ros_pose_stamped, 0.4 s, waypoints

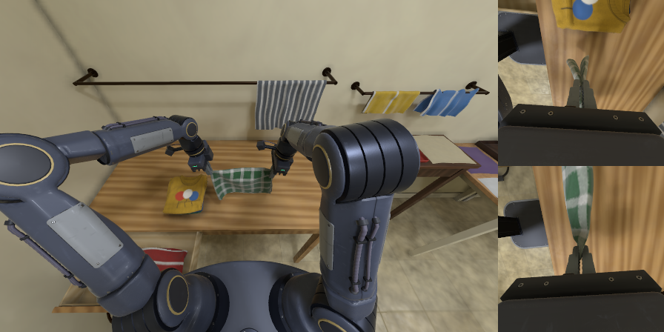R 476 -94 1059, 5 21 -98, 100 -1 5, 4. L 477 161 1078, 5 -17 -98, 100 0 5, 4. Base. Head 0 49. Camera 52 0 1597, 66 0 -75, 0 -100 0
right_pose: {position: {x: 0.4761, y: -0.0937, z: 1.0592}, orientation: {x: -0.705, y: -0.701, z: -0.094, w: 0.056}}
right_gripper: {position: 0.0039}
left_pose: {position: {x: 0.4770, y: 0.1607, z: 1.0785}, orientation: {x: 0.705, y: 0.704, z: -0.042, w: 0.080}}
left_gripper: {position: 0.0042}
base: {forward: 0.0000, left: 0.0000, turn_left: 0.000}
head: {pan: 0.000, tilt: 0.851}

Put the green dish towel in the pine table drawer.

right_pose: {position: {x: 0.4766, y: -0.0924, z: 1.0590}, orientation: {x: -0.705, y: -0.701, z: -0.094, w: 0.056}}
right_gripper: {position: 0.0000}
left_pose: {position: {x: 0.4776, y: 0.1621, z: 1.0780}, orientation: {x: 0.705, y: 0.704, z: -0.043, w: 0.080}}
left_gripper: {position: 0.0057}
base: {forward: -0.0889, left: 0.0489, turn_left: -0.002}
head: {pan: -0.002, tilt: 0.851}
